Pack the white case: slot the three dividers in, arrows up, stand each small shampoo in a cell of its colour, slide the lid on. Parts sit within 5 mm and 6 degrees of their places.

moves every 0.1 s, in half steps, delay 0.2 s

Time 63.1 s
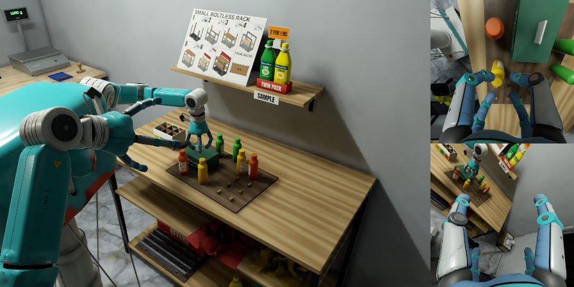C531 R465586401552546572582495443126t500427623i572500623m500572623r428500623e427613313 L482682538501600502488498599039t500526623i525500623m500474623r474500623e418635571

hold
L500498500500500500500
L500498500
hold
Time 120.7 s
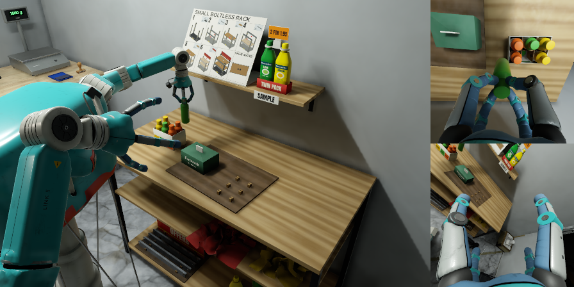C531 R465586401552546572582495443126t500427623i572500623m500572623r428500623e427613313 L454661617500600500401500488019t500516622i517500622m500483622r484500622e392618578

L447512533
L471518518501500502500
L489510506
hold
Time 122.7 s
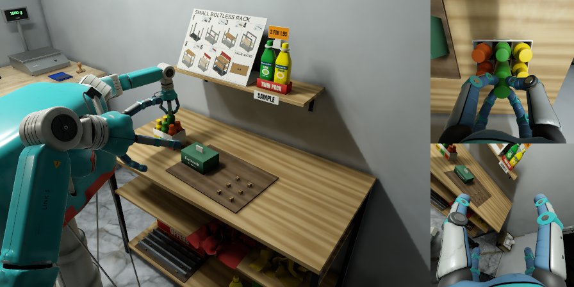C531 R465586401552546572582495443126t500427623i572500623m500572623r428500623e427613313 L439686626501600500401501488019t500516622i517500622m500483622r484500622e387628574

L500538500
L500522500
L500510500
hold
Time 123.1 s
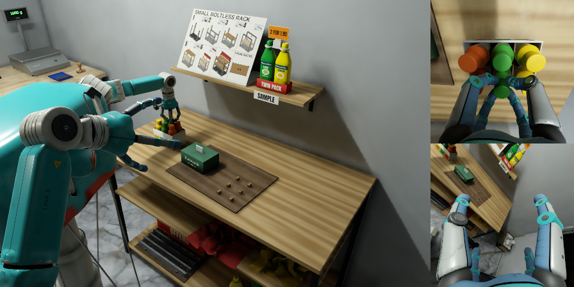C531 R465586401552546572582495443126t500427623i572500623m500572623r428500623e427613313 L439696626501600500401501488019t500516622i517500622m500483622r484500622e390633573

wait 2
Lt500490495i485501492m500515492r516501491
L497496500t500501500i499500500m500501500r501500500
Lt500502500i501500500m500499500r499500500
L498492501t500502500i502500500m500497500r498500500
L500474500t500503500i503500500m500497500r497500500
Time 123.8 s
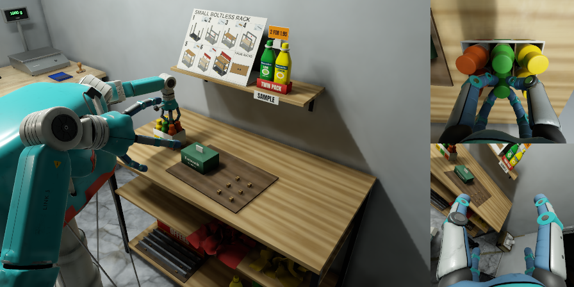C531 R465586401552546572582495443126t500427623i572500623m500572623r428500623e427613313 L438697626501600500401501488022t500518622i518500622m500482623r483500623e390634573

L502452499t500506500i506500500m500494500r493500500
L504438489502500499500i506500500m500494500r493500500
L511436478505500496500
L526454459514500491500t500503500
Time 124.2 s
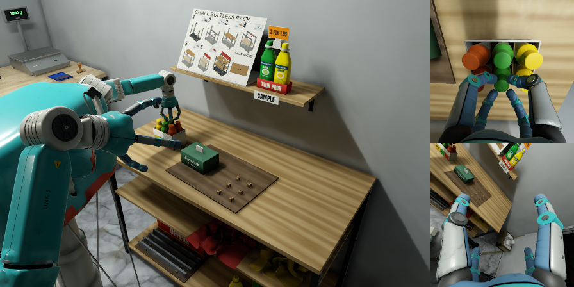C531 R465586401552546572582495443126t500427623i572500623m500572623r428500623e427613313 L439692626501600500401501488028t500521622i521500622m500479623r480500623e389632573

L536474443523502487500t500502501i501500501
L533490442529502484500m500499501
L528498452532502482500
L527502455533502481500r499500500
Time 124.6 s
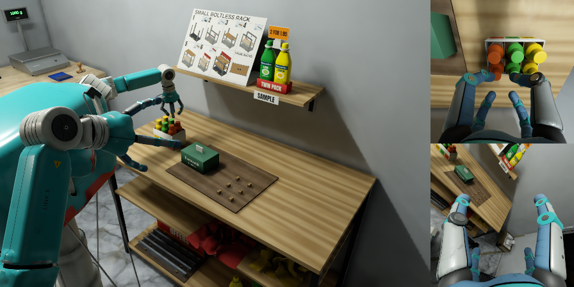C531 R465586401552546572582495443126t500427623i572500623m500572623r428500623e427613313 L444682618507599511401508489037t500526622i526500623m500475623r475500623e381631572

L532504448530502483500
L545508432521504491500
L557514418
L557516421488504507500
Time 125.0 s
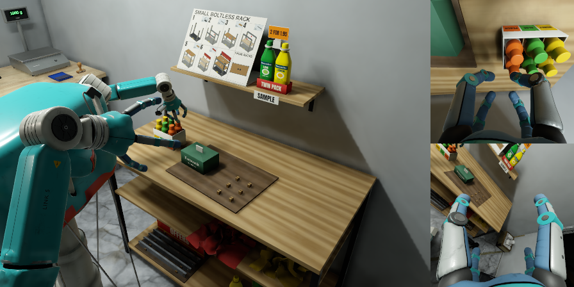C531 R465586401552546572582495443126t500427623i572500623m500572623r428500623e427613313 L452683606521591536403524495039t500526623i526500623m500474623r474500623e373638566

L551514430473504517500
L549514437468504521500
L546514439467504519500
L546514437467504519500
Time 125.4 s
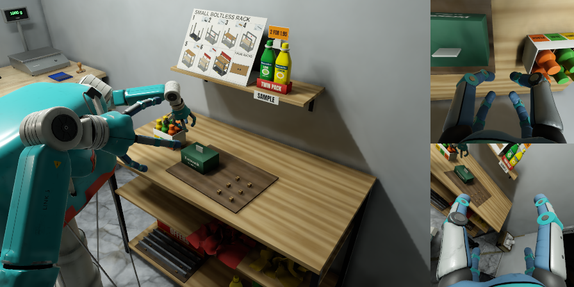C531 R465586401552546572582495443126t500427623i572500623m500572623r428500623e427613313 L463686591516595528402518496039t500526623i526500623m500474624r474500623e383640568

L546512437470502517500
L541510443480502511500
L530508455489502506500
L515504475
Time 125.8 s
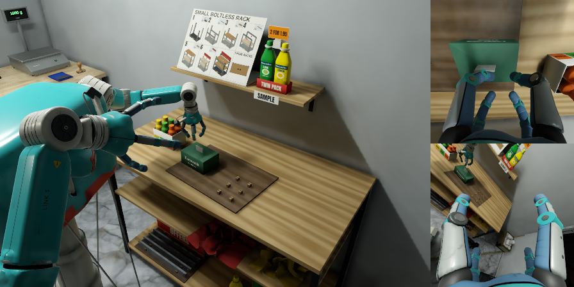C531 R465586401552546572582495443126t500427623i572500623m500572623r428500623e427613313 L473690576503600505400503496039t500526623i526500623m500474624r474500623e400642569

hold
hold
hold
L500512503
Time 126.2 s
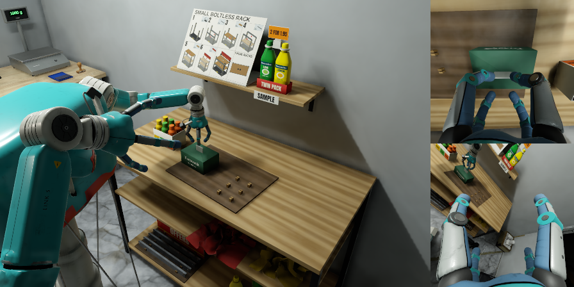C531 R465586401552546572582495443126t500427623i572500623m500572623r428500623e427613313 L478691570500600500400500496039t500526623i526500623m500474624r474500623e406644568

L500528503
L500538503
L498542501500498500500
L500536500
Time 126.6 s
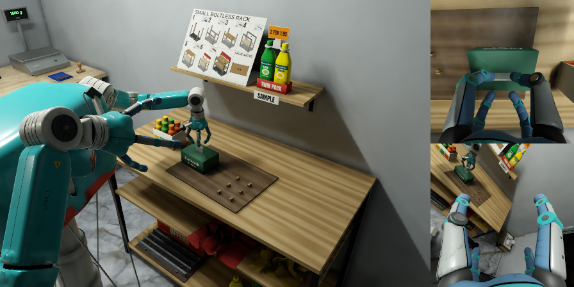C531 R465586401552546572582495443126t500427623i572500623m500572623r428500623e427613313 L478694570500600500400500496039t500526623i526500623m500474624r474500623e406645568

L500524500
L500512500
hold
hold
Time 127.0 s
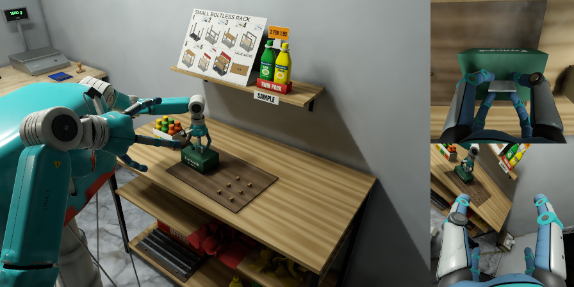C531 R465586401552546572582495443126t500427623i572500623m500572623r428500623e427613313 L478703570500600500400500496039t500526623i526500623m500474624r474500623e406648566

hold
Lt500491500i491500500m500509500r508500501
Lt500488500i487500500m500513500r511500501
Lt500487500i487500500m500513500r512500500
Lt500491499i490500499m500510499r511500499
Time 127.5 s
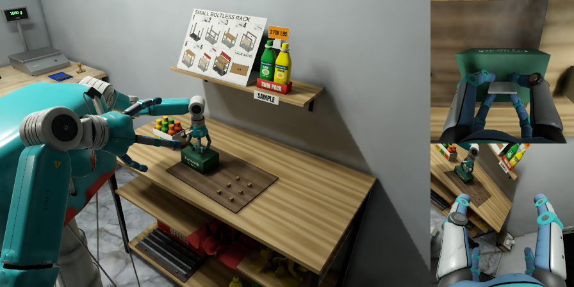C531 R465586401552546572582495443126t500427623i572500623m500572623r428500623e427613313 L478703570500600500400500496032t500523623i523500624m500477624r476500623e406648566

Lt500490495i485500492m500515492r515500492
Lt500497500i496500500m500504500r504500500
Lt500494497i491500495m500510495r509500495
Lt500485491i477500485m500523485r521500486
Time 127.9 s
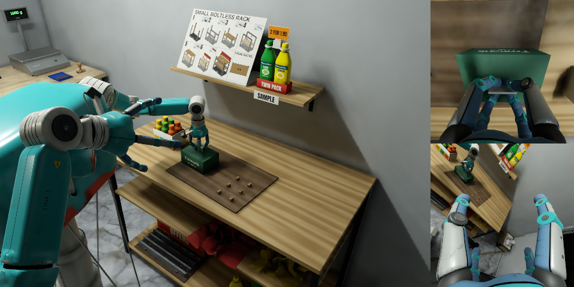C531 R465586401552546572582495443126t500427623i572500623m500572623r428500623e427613313 L478703570500600500400500496007t500510622i510500622m500490622r490500621e406648566

Lt500475480i465500467m500535467r534500469
Lt500477482i467500470m500533470r531500473
L497486500t500479484i468500472m500531472r529500475
L497464500t500480485i469500473m500531473r529500476
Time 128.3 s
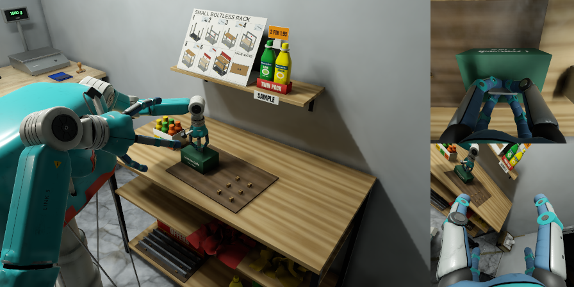C531 R465586401552546572582495443126t500427623i572500623m500572623r428500623e427613313 L478703570500600500400500496003t500508621i508500622m500492622r492500621e406648566

L494438505
L489416512t500481486r528500477
L480408526500498500500e486448527
L470410540e475432533
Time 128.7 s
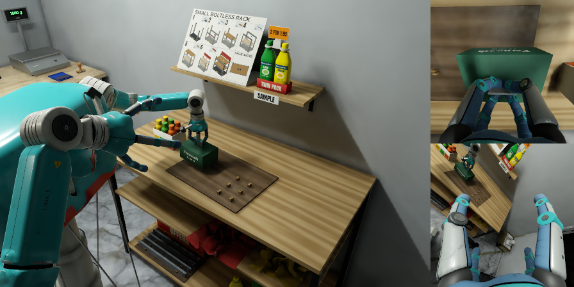C531 R465586401552546572582495443126t500427623i572500623m500572623r428500623e427613313 L477691572500600500400500495003t500508621i508500622m500492622r492500621e405643569

L459420551498498501500e462422533
L452434562498496501500e458436524
L448448573500496500500i470500474m500530474r527500478
L445460578500496500500
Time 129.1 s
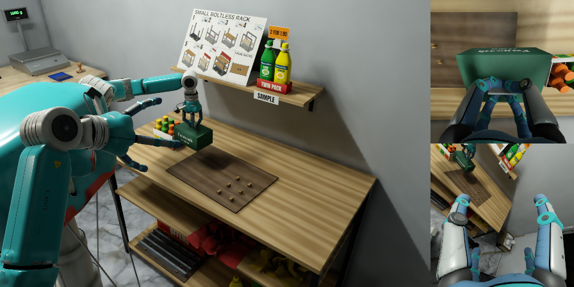C531 R465586401552546572582495443126t500427623i572500623m500572623r428500623e427613313 L470675580500600500400500494003t500508621i508500622m500492622r492500621e400632574

L442470581500496500500
L440478582501496502500
L439486583501496502500
L437490584
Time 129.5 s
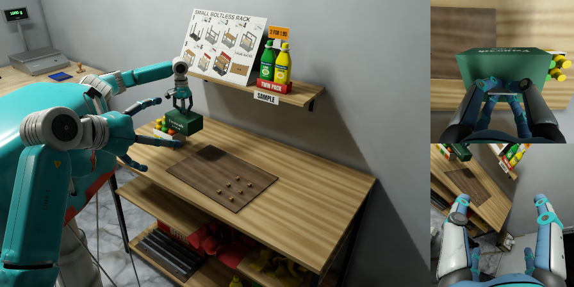C531 R465586401552546572582495443126t500427623i572500623m500572623r428500623e427613313 L456667600500600500400500490003t500508621i508500622m500492622r492500621e389624576

L439494583502496499500
L440500582
L450508569
L467516548
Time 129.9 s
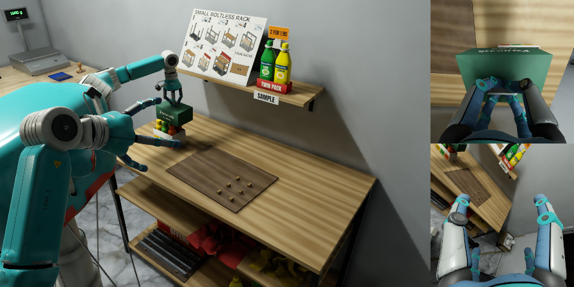C531 R465586401552546572582495443126t500427623i572500623m500572623r428500623e427613313 L444666616500600500401500488003t500508621i508500622m500492622r492500621e386622576

L481516528
hold
hold
hold
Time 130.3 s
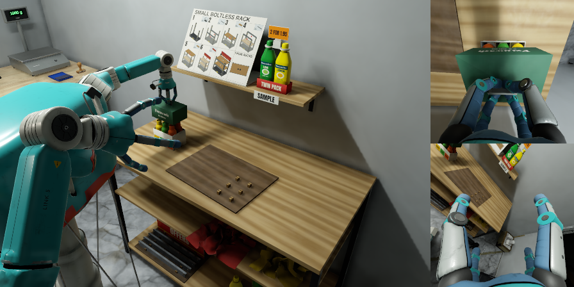C531 R465586401552546572582495443126t500427623i572500623m500572623r428500623e427613313 L438669625500600500401500488003t500508621i508500622m500492622r492500621e385622576

hold
L489506486500502497500
L480516475501502492500t500482487i470499473m501530473r527499479
L485530481501502494500
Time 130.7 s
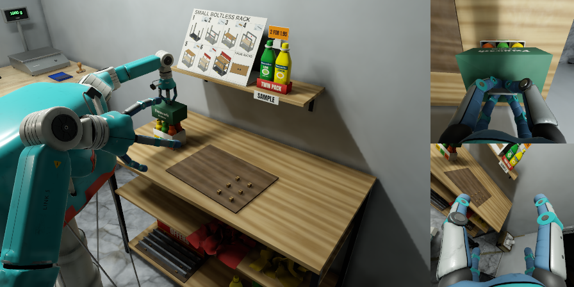C531 R465586401552546572582495443126t500427623i572500623m500572623r428500623e427613313 L437670624501600500401501488003t500508621i508500622m500492622r492500621e383622575

L494542492
L502548499
L503544500
L499532498i469499473m501531473r527499479
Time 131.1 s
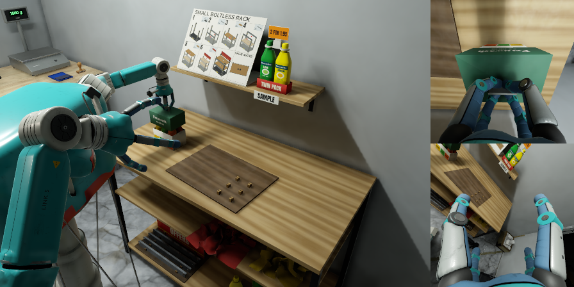C531 R465586401552546572582495443126t500427623i572500623m500572623r428500623e427613313 L435679621503600500401503489003t500508621i508500621m500492622r492500621e380628573

L499524498
L500518500
L500516500
L498518501
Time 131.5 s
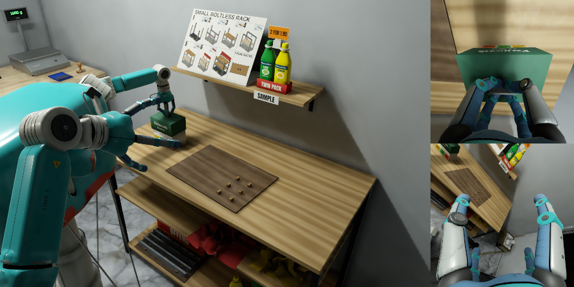C531 R465586401552546572582495443126t500427623i572500623m500572623r428500623e427613313 L435685621503600500401503489003t500508621i508500621m500492622r492500621e380630572

L498518501
L500516500i469499473m501531473r527499479
L500512500i469499473m501531473r527499479
Li470499473m501531473r527499479
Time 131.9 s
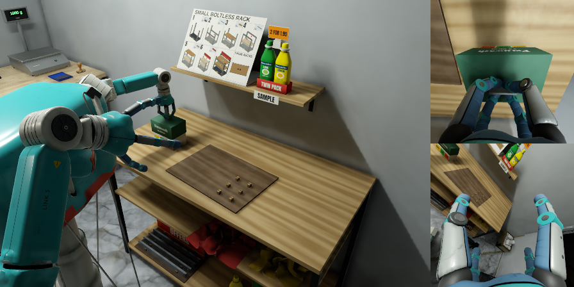C531 R465586401552546572582495443126t500427623i572500623m500572623r428500623e427613313 L435689621503600500401503489003t500508621i508500621m500492622r492500621e381633572

Li470499473m501531473r527499479
Li470499473m501531473r527499479
Li469499473m501531472r527499479
Li469499473m501531472r527499479
Li469499473m501531472r527499479e508530488
L498504501i469499473m501531472r527499479e522560477
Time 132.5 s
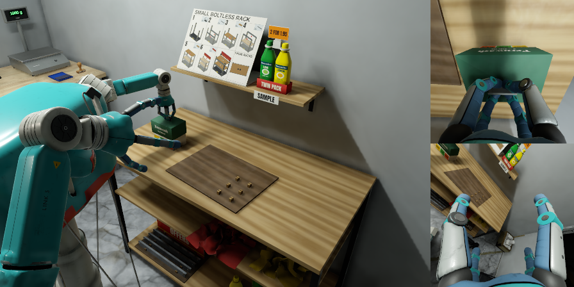C531 R465586401552546572582495443126t500427623i572500623m500572623r428500623e427613313 L435689621504600501401504490003t500508621i508500621m500492622r492500621e381633572

L498502501i469499473m502531472r527499479e533570471
L497502503500500500500i469499473m502531472r527499479e540568470
Lt501482487i469499472m502531472r526499479e547562469
Lt501482487i469499472m502531472r526499479e553554470
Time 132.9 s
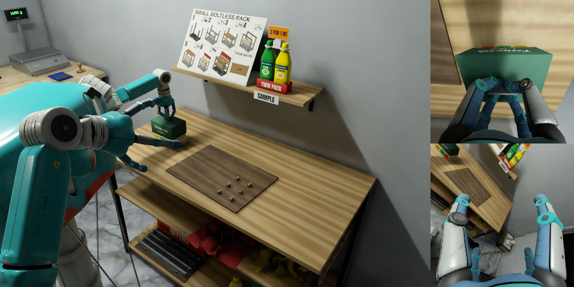C531 R465586401552546572582495443126t500427623i572500623m500572623r428500623e427613313 L436689621504600500401504490003t500508621i508500621m500492622r492500621e388646566

L497502503501498502500t501482487i469499472m502531472r526499479e559548471
Lt501482487i469499472m502531472r526499479e561540471
Lt501482487i469499472m502531471r527499479e564532471
Li469499473m502531472r527499480e567526474
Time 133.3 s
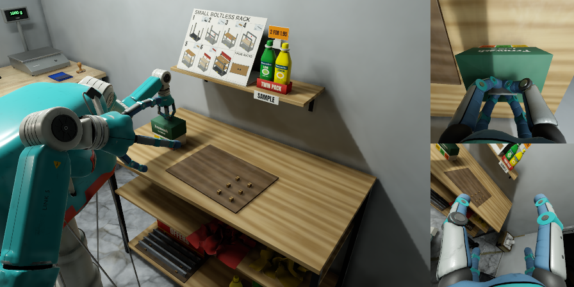C531 R465586401552546572582495443126t500427623i572500623m500572623r428500623e427613313 L436689621504600500401504490003t500508621i508500621m500492622r492500621e397654562

L494502502i469499473m502531472r526499480e568520476
Lt501482487i469499472m502531471r526499479e569512477
L494502502500498500500t501482487i469499472m502531471r526498479e569504477
Lt501482488i469499473m502531472r526498480e569496480
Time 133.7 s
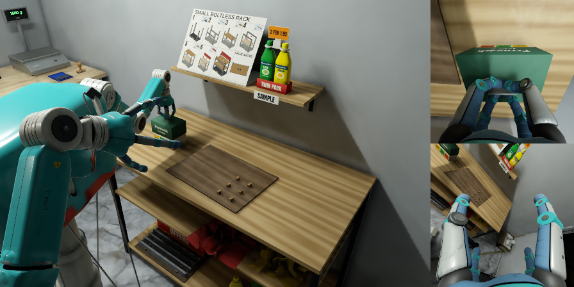C531 R465586401552546572582495443126t500427623i572500623m500572623r428500623e427613313 L436689621504600500401504490003t500508621i508500621m500492622r492500621e415660556

L494504502t501482488i469499473m502531472r526498480e569490483
L494504502t501482488i469499473m502531472r526498480e570484484
Lt501483488i469499473m502531472r526498480e570478487
Lt501483488i470498473m502531473r526498481e566470490
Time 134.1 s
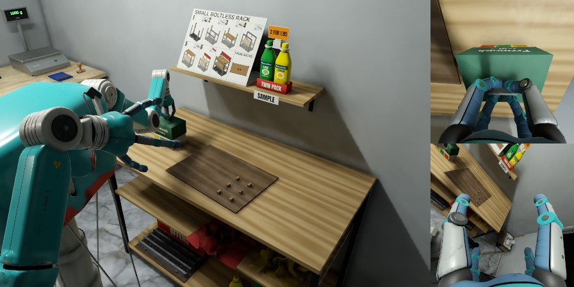C531 R465586401552546572582495443126t500427623i572500623m500572623r428500623e427613313 L436689621505600500401505490002t500508621i508500621m500492622r492500621e430657552

L493504501501498502500t501483488i470498474m502530473r525498481e565464491
Lt501483488i470498474m502530473r525498481e562458494
L493506501t501488492i477499483m502523483r518499488e553456498
Lt500496498i493500496m501507496r506500497e530472502
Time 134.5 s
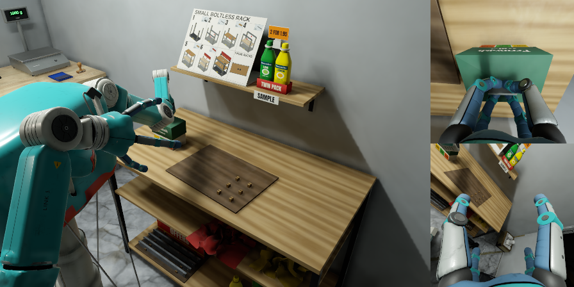C531 R465586401552546572582495443126t500427623i572500623m500572623r428500623e427613313 L436689621505600501401505490003t500508621i508500621m500492622r492500621e444649550

L493504501t500501500i501500500m500499500r499500500
Lt500502500i502500500m500498500r498500500
L494498499t500503500i504500500m500497500r497500500
L494478499t500505500i505500500m500495500r496500500
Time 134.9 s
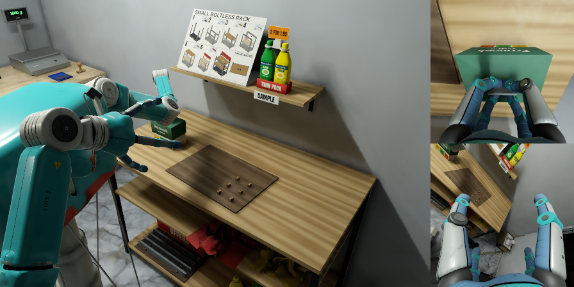C531 R465586401552546572582495443126t500427623i572500623m500572623r428500623e427613313 L436689621504600501401504490006t500509621i509500622m500490622r490500621e448645550

L494456499t500516501i516500501m500484500r484500501
L496436495513500497500t500526501i524500501m500476501r475500501
L496428488525500493500t500527501i527500501m500473501r473500501e543486470
L493434472531500490500t500518501m500481501e556484457
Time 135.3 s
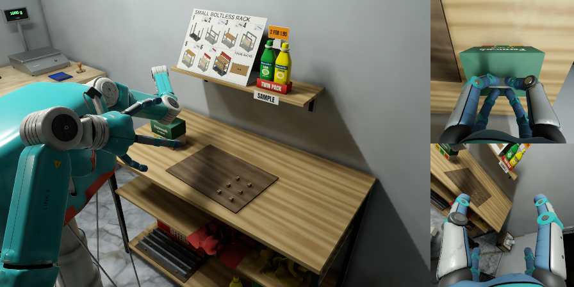C531 R465586401552546572582495443126t500427623i572500623m500572623r428500623e427613313 L435683621504600502401504489024t500519622i518500622m500482622r482500622e448644551

L488446460534500491500r489500500e558484448
L482458450535498492500i505500500e555490440
L480466437532498492500e544504433
L477474424532500492500e532520428
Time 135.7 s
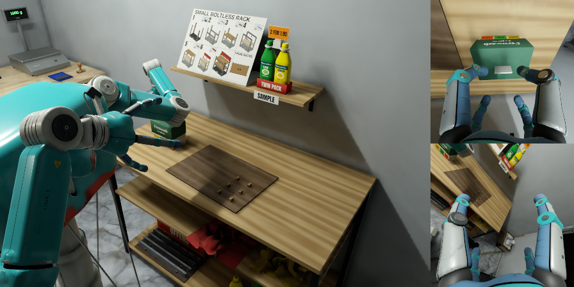C531 R465586401552546572582495443126t500427623i572500623m500572623r428500623e427613313 L433669613512595529401515492068t500541623i541500623m500459623r459500623e462641539

L474480418532500492500e525524423
L474484418532498492500e519522422
L476484426529498492500e514518432
L484490451519500495500e507512455
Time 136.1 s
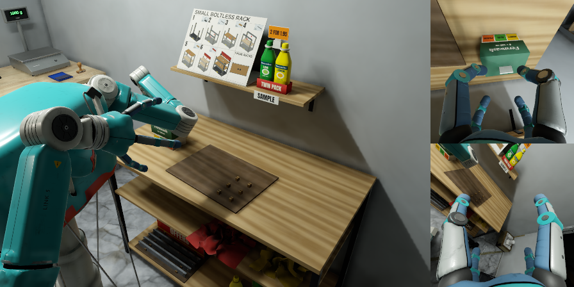C531 R465586401552546572582495443126t500427623i572500623m500572623r428500623e427613313 L429664597518584551403523497069t500541623i541500623m500459623r459500623e468645523

L491494476509500498500
L497490493507500499500e515482493
L495478504513500497500e555394520
L490484498510498497500e572306547
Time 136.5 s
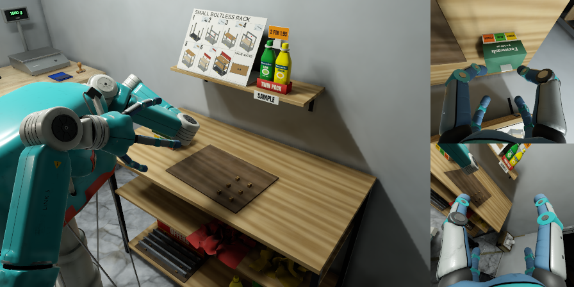C531 R465586401552546572582495443126t500427623i572500623m500572623r428500623e427613313 L427663590520577560403526500069t500541623i541500623m500459623r459500623e470645516

L492510478497498500500e547284555
L497518477493500503500e515368531
hold
hold
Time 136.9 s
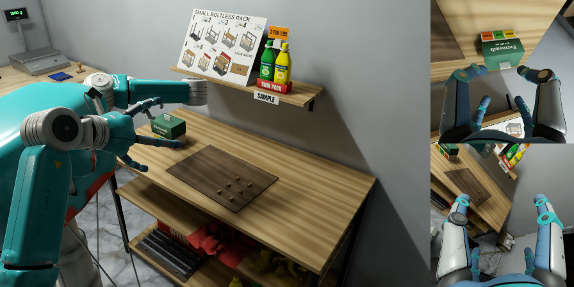C531 R465586401552546572582495443126t500427623i572500623m500572623r428500623e427613313 L426663587521575562404527500069t500541623i541500623m500459623r458500623e480609525

hold
hold
hold
hold
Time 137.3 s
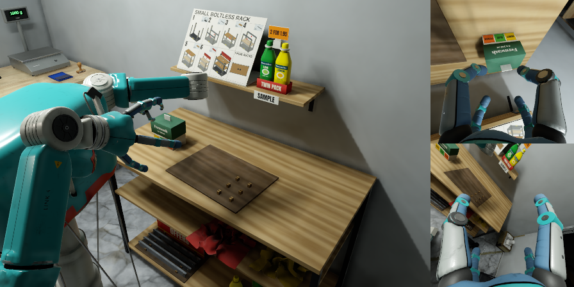C531 R465586401552546572582495443126t500427623i572500623m500572623r428500623e427613313 L426663587520576562403526500069t500541623i541500623m500459623r458500623e480608525

hold
hold
hold
hold
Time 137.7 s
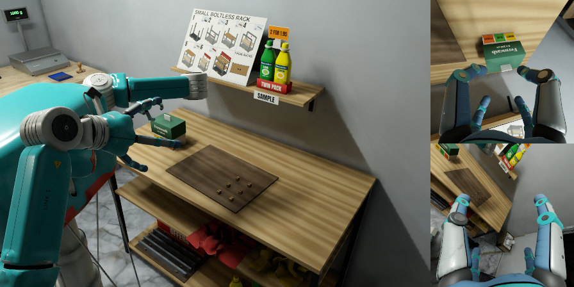C531 R465586401552546572582495443126t500427623i572500623m500572623r428500623e427613313 L426663587520576562403526500069t500541623i541500623m500459623r458500623e480608525

hold
hold
hold
hold
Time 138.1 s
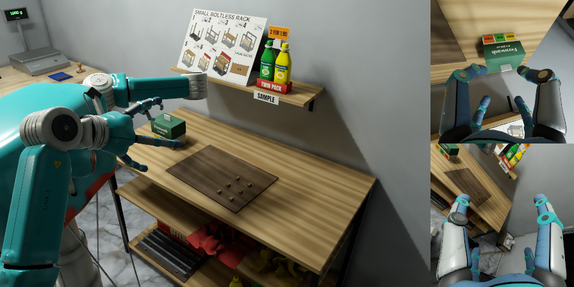C531 R465586401552546572582495443126t500427623i572500623m500572623r428500623e427613313 L426663587520576562403526500069t500541623i541500623m500459623r458500623e480608525

done
